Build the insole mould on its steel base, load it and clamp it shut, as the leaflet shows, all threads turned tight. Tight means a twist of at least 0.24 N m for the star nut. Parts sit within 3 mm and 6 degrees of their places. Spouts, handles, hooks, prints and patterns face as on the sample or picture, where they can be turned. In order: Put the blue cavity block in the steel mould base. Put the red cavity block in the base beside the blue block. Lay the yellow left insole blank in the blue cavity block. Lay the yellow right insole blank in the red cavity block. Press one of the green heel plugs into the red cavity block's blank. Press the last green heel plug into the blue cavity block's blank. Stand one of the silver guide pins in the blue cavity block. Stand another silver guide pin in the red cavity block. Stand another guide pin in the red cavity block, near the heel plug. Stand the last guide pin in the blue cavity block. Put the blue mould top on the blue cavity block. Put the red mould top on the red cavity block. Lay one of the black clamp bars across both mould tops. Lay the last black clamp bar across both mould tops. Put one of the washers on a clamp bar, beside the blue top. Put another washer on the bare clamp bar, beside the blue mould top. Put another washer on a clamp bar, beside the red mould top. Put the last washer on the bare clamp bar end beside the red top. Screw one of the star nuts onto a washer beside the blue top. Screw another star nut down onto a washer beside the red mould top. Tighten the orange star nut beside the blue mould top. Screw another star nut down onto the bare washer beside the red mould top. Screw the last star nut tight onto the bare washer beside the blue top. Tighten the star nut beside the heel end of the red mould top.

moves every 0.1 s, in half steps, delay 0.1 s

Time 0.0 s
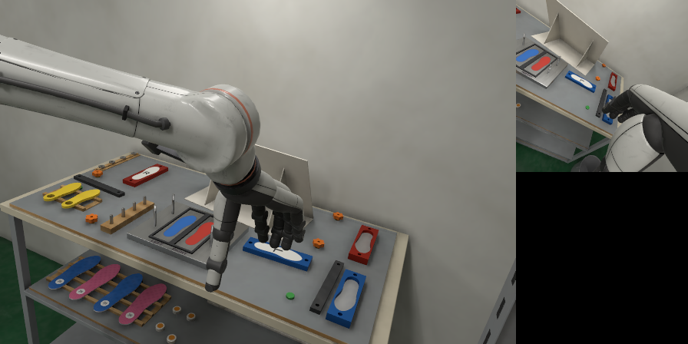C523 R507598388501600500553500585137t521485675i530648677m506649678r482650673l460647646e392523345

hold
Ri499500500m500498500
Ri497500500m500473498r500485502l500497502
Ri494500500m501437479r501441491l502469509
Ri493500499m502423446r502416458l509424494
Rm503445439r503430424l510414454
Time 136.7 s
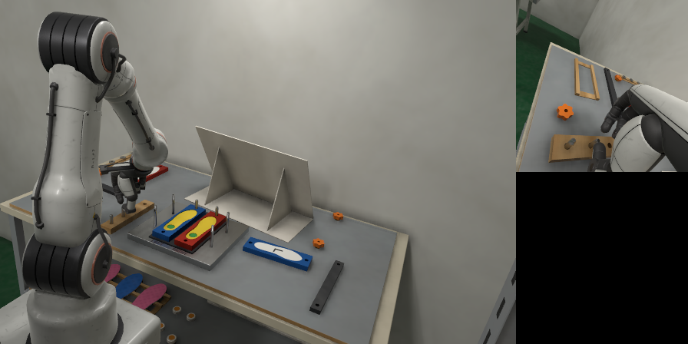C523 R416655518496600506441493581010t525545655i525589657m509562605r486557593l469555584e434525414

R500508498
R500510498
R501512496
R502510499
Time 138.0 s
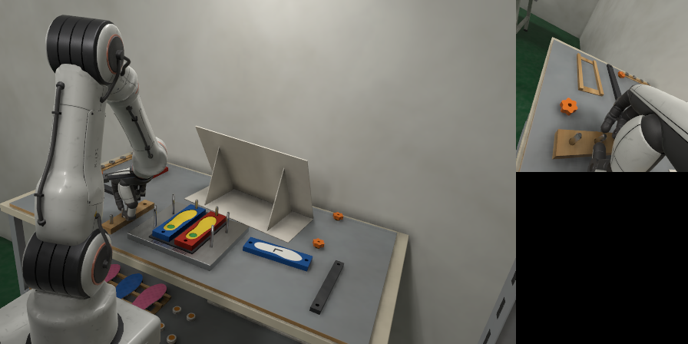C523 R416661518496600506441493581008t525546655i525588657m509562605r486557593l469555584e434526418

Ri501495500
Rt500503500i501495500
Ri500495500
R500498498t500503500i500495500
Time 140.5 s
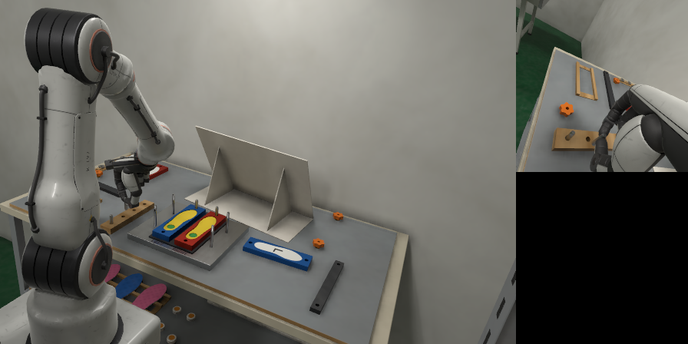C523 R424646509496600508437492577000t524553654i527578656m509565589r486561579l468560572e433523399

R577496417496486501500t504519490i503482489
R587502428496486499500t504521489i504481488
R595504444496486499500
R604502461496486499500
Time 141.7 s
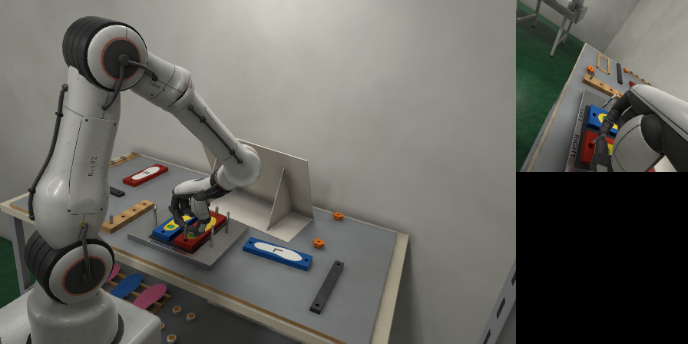C523 R470650485494600505423492563000t524553654i527578656m509565589r486561579l468560572e445525407

R500500500
R500502500499498498500
R500504500497498495500
R500508500497500495500
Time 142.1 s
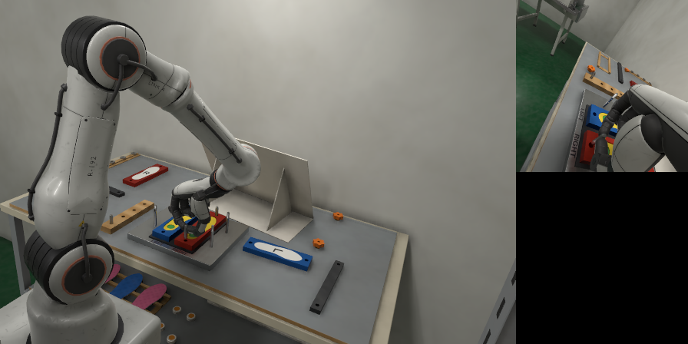C523 R470651485496600504422495562000t524553654i527578656m509565589r486561579l468560572e445525407

R500508498
R500508498
R500508498
R499508498
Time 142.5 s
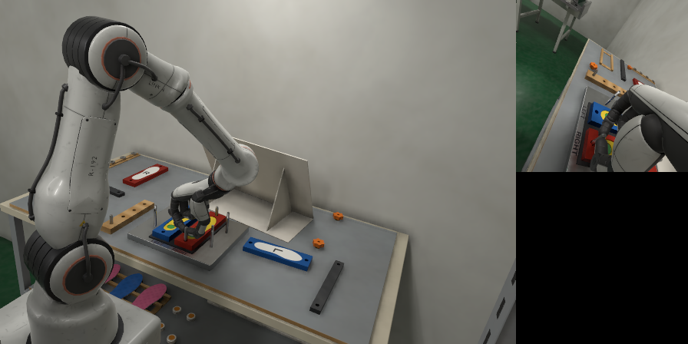C523 R470653485497600503422496563000t524553654i527578656m509565589r486561579l468560572e446525408

R499508498
R500510498
R500512498
R500514498
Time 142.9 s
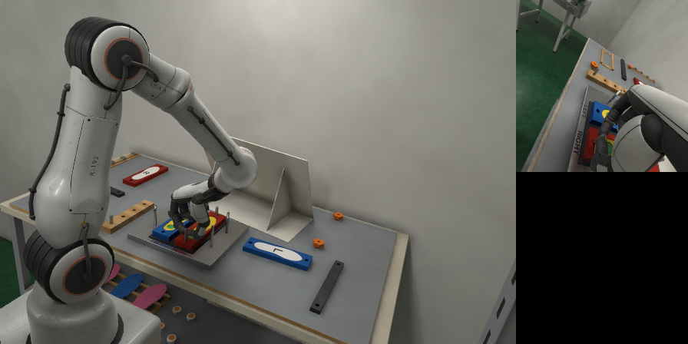C523 R470654485497600503422496563000t524553654i527578656m509565589r486561579l468560572e446525409

R500514498
R500514498
R499516498
R499516498
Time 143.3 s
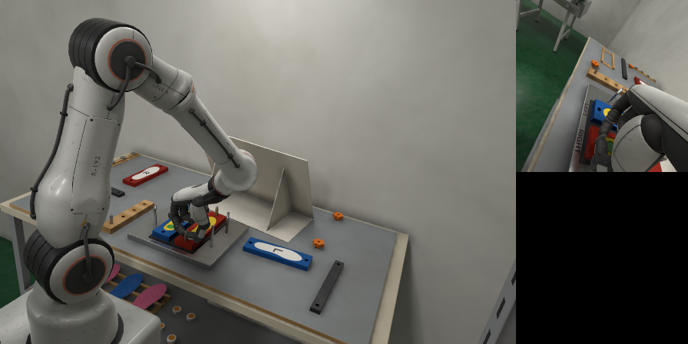C523 R470656485497600503422496563000t524553654i527578656m509565589r486561579l468560572e447526410

R500516498
R500500500
R499498498
hold
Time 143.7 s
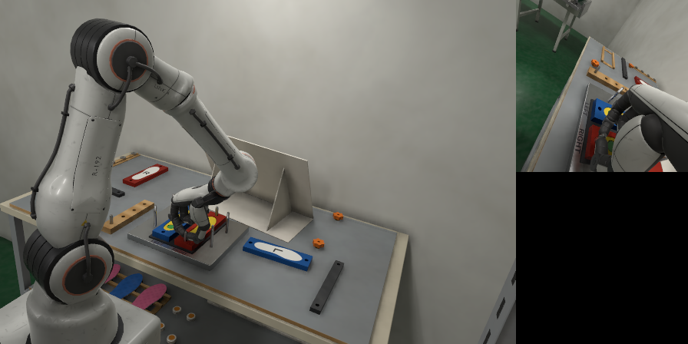C523 R470656485497600503422496563000t524553654i527578655m509565589r486561579l468560572e447526410

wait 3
Rt503519490i503482490
Rt501509496i501491496
Rt500499500i499500500
Ri500501500
Rt500498500i500502500
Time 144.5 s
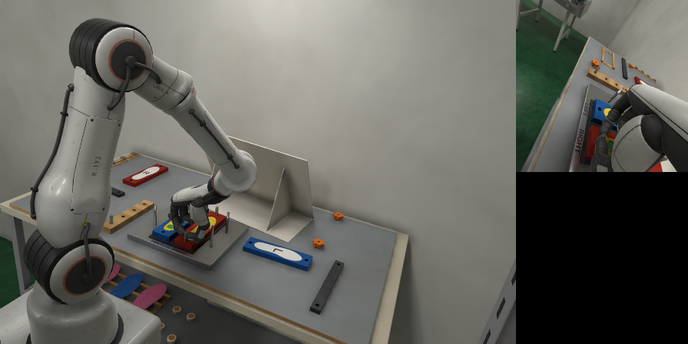C523 R470656485497600503422496563000t524551654i526579656m509565589r486561579l468560572e447526410

Rt500498500i500502500
Rt501496500i500503500
Rt501493500i499509500m500498507r500498506l501497504
Rt500495500i499507500m500499508r500498505l502495505
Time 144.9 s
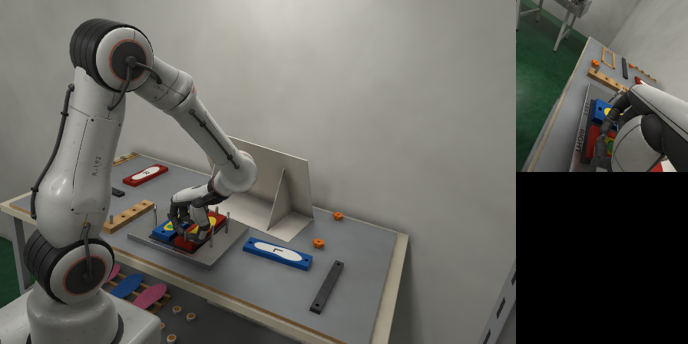C523 R470656485497600503422496563005t525547654i526584656m509564590r486560580l468559573e447526410

Rm500499508r500497510l501498505
Rt500500501m499500508r500499506l501499503
Rm499499507r500500505l500500502
Rm500498505r500500503l500501505
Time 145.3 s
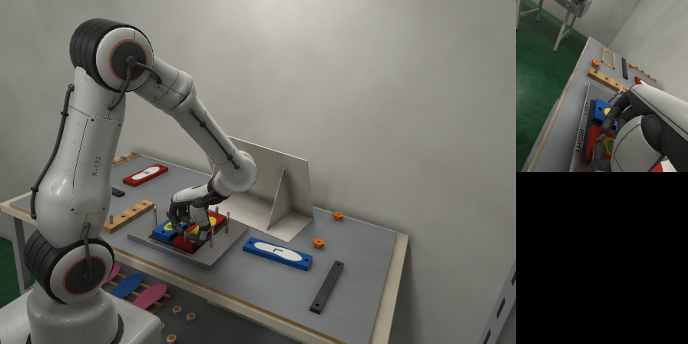C523 R470656485497600503422496563010t524545655i525588656m509562602r486558589l469556579e447526410

R500498498m500500503r500500503l500501504
Rm500500502r500500503l500500504
Rr500499502
Rm500500501l501499501
R500490498l501499501
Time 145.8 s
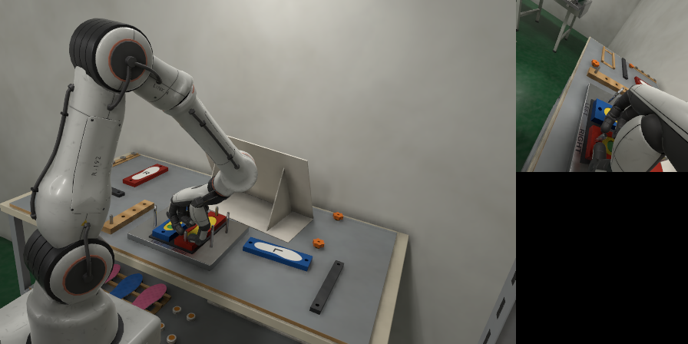C523 R470656485497600503422496563009t525545655i525588656m509561605r486557593l469556584e447526410

R500476500
R491464502
R478460507500498500500
R449468517500494500500
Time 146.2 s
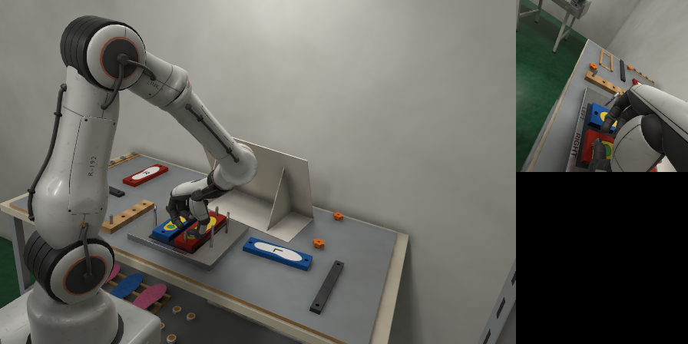C523 R468649485497600503422496562009t525545655i525588656m509562605r486557594l470555584e443525406

R422482527500490502500
R402492532500488502500
R400496532501486502500
R398498533503486503500
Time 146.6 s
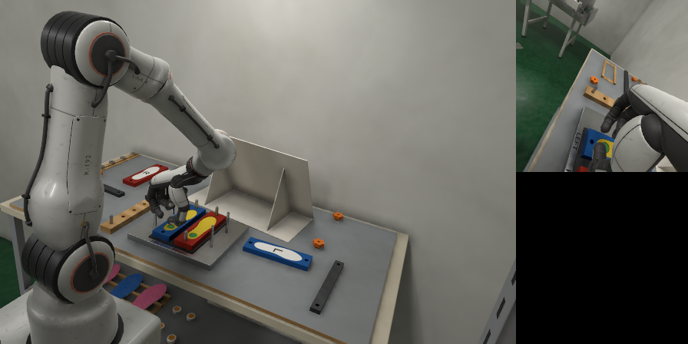C523 R449647492497600502417496555009t525545655i525588656m509562605r486557594l470555584e439524405

R400498534503486503500
R400498534503488505500
R398500533503488505500
R400506534503486505500
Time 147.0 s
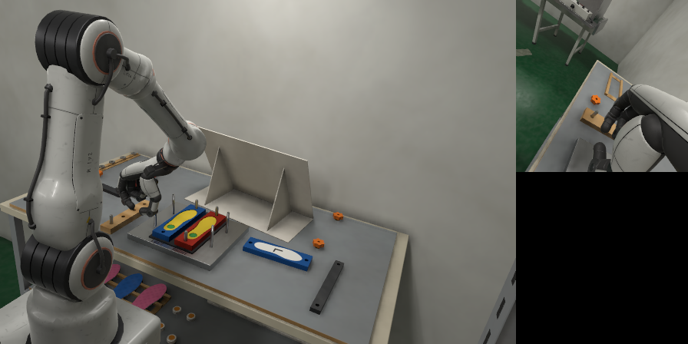C523 R424647501496600502411495546009t525545655i525588656m509562605r486557594l470555584e436524408

R404512533503488505500
R426528526503492503500
R460540513503496503500
R485532505
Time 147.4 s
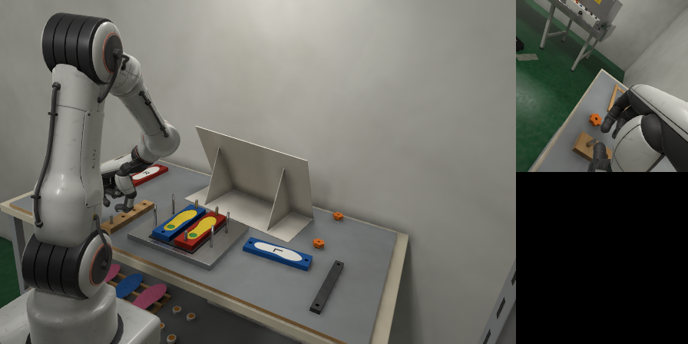C523 R411652506495600503409495540009t525545655i525588656m509562605r486557594l470555584e435526416

hold
hold
hold
hold
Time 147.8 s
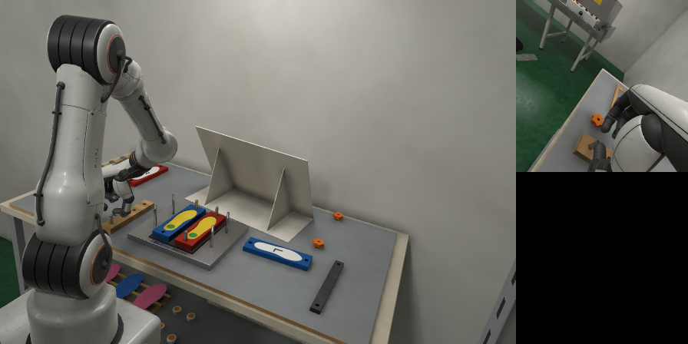C523 R410654506494600504409493540009t525545655i525588656m509562605r486557594l470555584e435526417

R500502498
R502504500
R502506500
R502506500502500500500
